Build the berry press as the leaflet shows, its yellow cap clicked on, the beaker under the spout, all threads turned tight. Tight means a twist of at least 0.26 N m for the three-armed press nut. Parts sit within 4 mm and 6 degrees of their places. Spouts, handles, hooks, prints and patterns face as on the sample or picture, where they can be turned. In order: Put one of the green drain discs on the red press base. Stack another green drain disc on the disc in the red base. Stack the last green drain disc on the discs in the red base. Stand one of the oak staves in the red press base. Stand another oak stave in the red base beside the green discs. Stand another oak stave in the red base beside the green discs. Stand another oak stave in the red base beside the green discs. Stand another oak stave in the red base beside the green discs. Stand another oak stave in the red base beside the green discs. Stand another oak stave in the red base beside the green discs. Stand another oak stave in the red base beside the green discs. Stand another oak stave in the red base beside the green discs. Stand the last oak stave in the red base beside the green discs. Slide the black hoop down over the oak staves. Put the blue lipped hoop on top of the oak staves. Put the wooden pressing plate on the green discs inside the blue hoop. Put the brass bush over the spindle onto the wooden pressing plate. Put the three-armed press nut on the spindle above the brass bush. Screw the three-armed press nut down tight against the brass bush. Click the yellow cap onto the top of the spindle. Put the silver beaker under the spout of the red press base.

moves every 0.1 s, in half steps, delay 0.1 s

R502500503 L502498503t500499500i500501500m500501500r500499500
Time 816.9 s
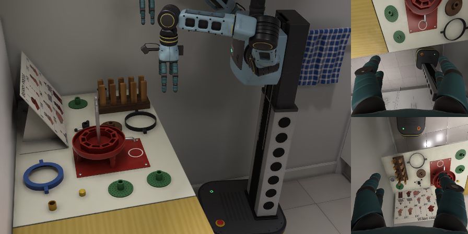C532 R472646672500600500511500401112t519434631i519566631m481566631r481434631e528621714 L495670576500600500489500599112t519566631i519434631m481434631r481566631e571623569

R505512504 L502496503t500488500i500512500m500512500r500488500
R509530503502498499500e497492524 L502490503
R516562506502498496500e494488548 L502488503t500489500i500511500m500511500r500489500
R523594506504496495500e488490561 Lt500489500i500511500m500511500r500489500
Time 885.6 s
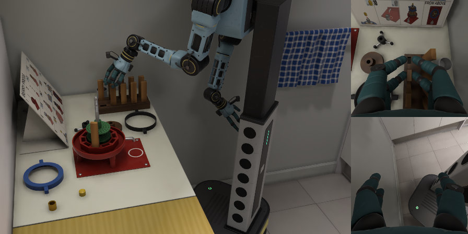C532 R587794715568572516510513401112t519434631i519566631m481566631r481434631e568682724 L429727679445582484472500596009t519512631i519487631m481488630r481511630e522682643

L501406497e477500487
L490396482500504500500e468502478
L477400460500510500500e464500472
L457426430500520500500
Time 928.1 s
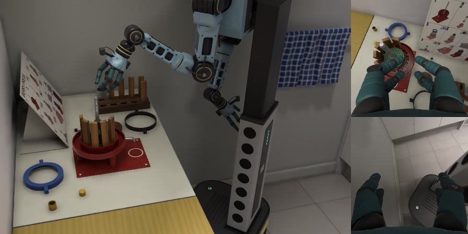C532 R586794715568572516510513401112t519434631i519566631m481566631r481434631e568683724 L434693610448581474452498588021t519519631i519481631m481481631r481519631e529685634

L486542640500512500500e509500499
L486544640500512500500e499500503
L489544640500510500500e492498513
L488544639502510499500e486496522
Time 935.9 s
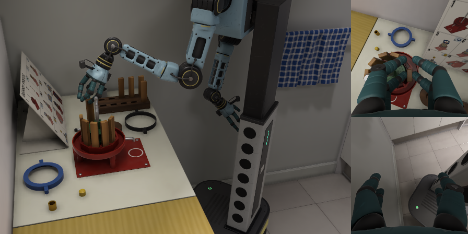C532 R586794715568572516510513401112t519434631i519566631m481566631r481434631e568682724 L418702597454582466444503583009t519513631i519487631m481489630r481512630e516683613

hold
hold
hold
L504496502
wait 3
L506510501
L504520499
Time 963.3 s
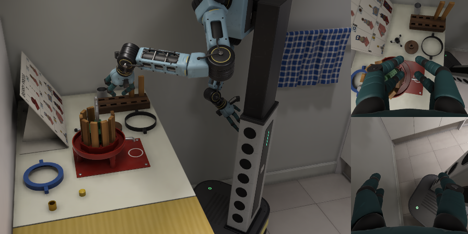C532 R587794715568572516509513401112t519434631i519566631m481566631r481434631e568683724 L448695607473583549590504543022t519519631i519481631m481481631r481518631e537648564

L500510624506448501500
L502514624504448502500
L502516624504448502500e475554531
L501518625504448502500
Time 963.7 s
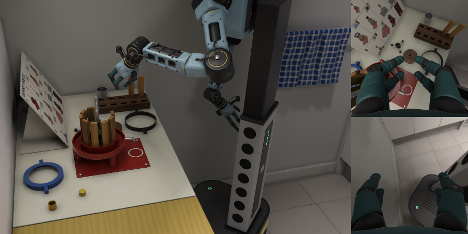C532 R586794715568572516510513401112t519434631i519566631m481566631r481434631e568683724 L447697623462582542577503564022t519519631i519481631m481481631r481519631e537651566

L501518625504448502500
L500518624503448501500
L501518623503448501500
L500516621503448501500
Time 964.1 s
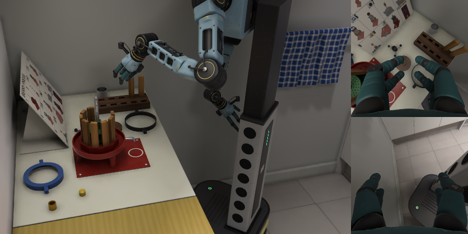C532 R586794715568572516509513401112t519434631i519566631m481566631r481434631e568683724 L448702644451582529553502585022t519519631i519481631m481481631r481519631e531663575

L501518623503448501500
L502516624503448501500
L504520626503448501500
L505526625501448502500e476548652
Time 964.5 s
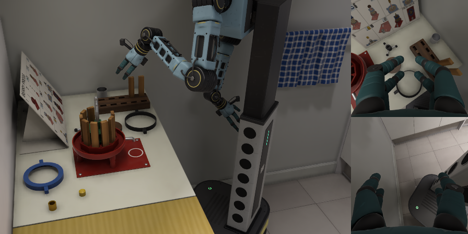C532 R586794715568572516509513401112t519434631i519566631m481566631r481434631e568683724 L447705662445582514526501596022t519519631i519481631m481481631r481519631e525678594

L505534625501450502500
L506542622501450502500
L505546620501450502500
L506546615501452502500
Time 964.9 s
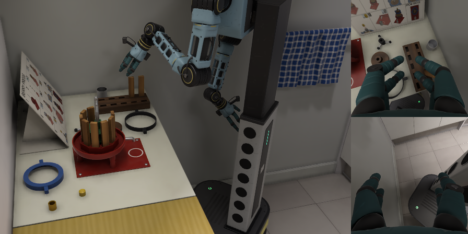C532 R586794715568572516509513401112t519434631i519566631m481566631r481434631e568682724 L448711681443582499498501600022t519519631i519481631m481481631r481519631e522684618

L507544602500458500500
L505534579502468499500
L506524554502478499500
L505514528
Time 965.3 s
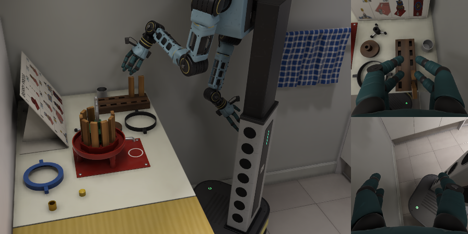C532 R586794715568572516509513401112t519434631i519566631m481566631r481434631e568682724 L448718697444582486476501597022t519519631i519481631m481481631r481519631e520683639

hold
hold
L502500499
hold
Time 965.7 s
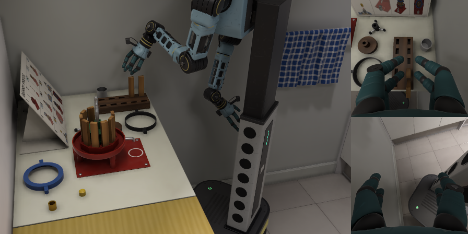C532 R587794715568572516510513401112t519434631i519566631m481566631r481434631e568682724 L449719699445582484472500596022t519519631i519481631m481481631r481519631e520682644

hold
hold
hold
L501500497
L501500494
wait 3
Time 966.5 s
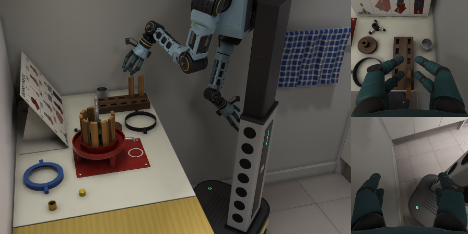C532 R586794715568572516510513401112t519434631i519566631m481566631r481434631e568682724 L448719699445582484473500596022t519519631i519481631m481481631r481519631e520682644

hold
L500508500
L500520500
L500532500
L502538499
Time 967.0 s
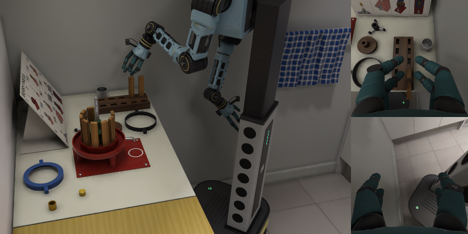C532 R587794715568572516510513401112t519434631i519566631m481566631r481434631e568682724 L448720699445582484473500596022t519519631i519481631m481481631r481519631e520682644

L502534499501500502500
L503528498
hold
L503508498
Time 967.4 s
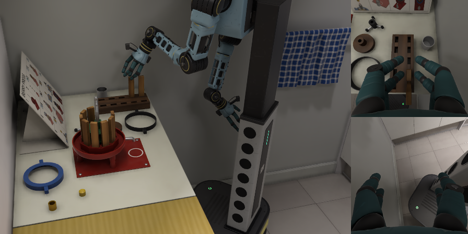C532 R586794715568572516510513401112t519434631i519566631m481566631r481434631e568682724 L448726699445582484472500596022t519519631i519481631m481481631r481519631e521682643

L502502499
hold
hold
hold
Lt500493500i500506500m500514497r500487497
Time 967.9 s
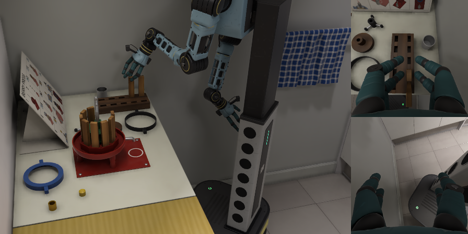C532 R586794715568572516509513401112t519434631i519566631m481566631r481434631e568682724 L448727699445582484472500596022t519519631i519481631m481481631r481519631e521682643

Lm500515496r500485496
Lm500515496r500486496
Lm500515494r500485495
Lm500517493r500484494
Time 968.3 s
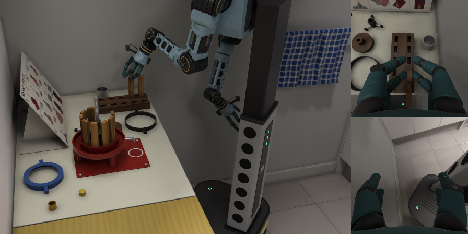C532 R586794715568572516510513401112t519434631i519566631m481566631r481434631e568682724 L448727699445582484472500596010t519513631i519486631m481488630r481512630e521682643

Lm500516492
Lr500485493
L502500499
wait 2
L502480499
L502458499
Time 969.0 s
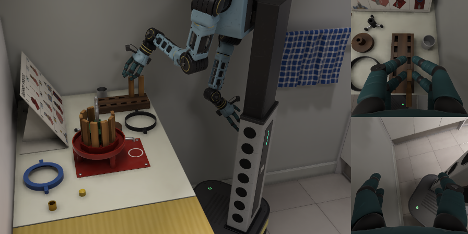C532 R587794715568572516510513401112t519434631i519566631m481566631r481434631e568682724 L448727699445582484472500596009t519512631i519487631m481489630r481511630e521682643

L502428499
L501408494
L498406465498508501500
L494416431498516501500e499514445
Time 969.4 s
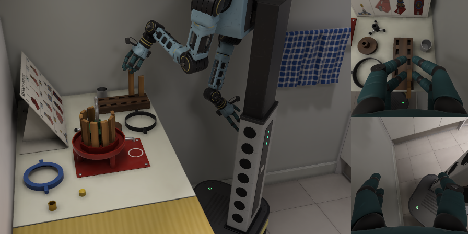C532 R586794715568572516509513401112t519434631i519566631m481566631r481434631e568682724 L448718699445582485473499596009t519512631i519487631m481489630r481511630e521682644

L491438395497526499500
L487456371497534499500
L486468359497538499500
L486472355497538502500e520498356
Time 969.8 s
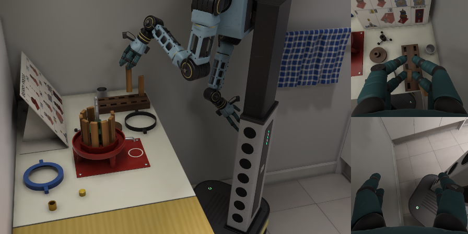C532 R586794715568572516509513401112t519434631i519566631m481566631r481434631e568683725 L447707686443582491484500599009t519512631i519487631m481489630r481511630e522685633

L487474354497538502500e522484352
L487472356497538502500e522472352
L488470358498538501500
L489466360498538501500
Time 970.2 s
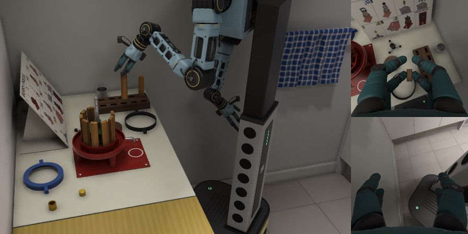C532 R586794715568572516510513401112t519434631i519566631m481566631r481434631e568682724 L444703661442582504507501600009t519512631i519487631m481489630r481511630e525683610

L487462361497538502500
L489458363497538502500
L489454363497538502500
L490452364498538501500
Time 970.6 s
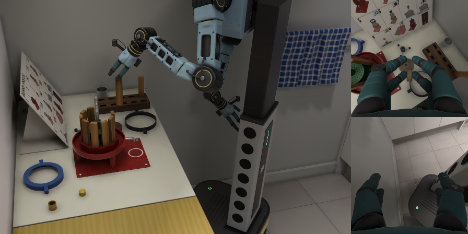C532 R586794715568572516510513401112t519434631i519566631m481566631r481434631e568682724 L441698642444582514526501597009t519512631i519487631m481489630r481511630e531675590

L490450364498538501500
L488452365498536501500
L488466365498536501500
L489486370497536502500
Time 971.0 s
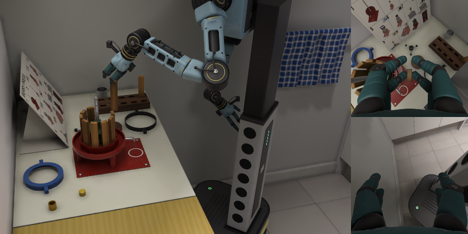C532 R586794715568572516509513401112t519434631i519566631m481566631r481434631e568682724 L439691618448582526547502588009t519512631i519487631m481489630r481511630e536666578

L491528395498528501500
L495564426498520501500e512490492
L497574461
L500564483
